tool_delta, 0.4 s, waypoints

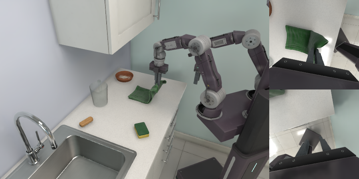R 434 760 1192, 0 100 0, 47 0 88, 44. L 156 746 1139, 0 100 0, 87 0 -49, 7. Camera 896, 0 58 82, 100 0 0

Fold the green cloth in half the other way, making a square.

R500500500 L500488504500500499498
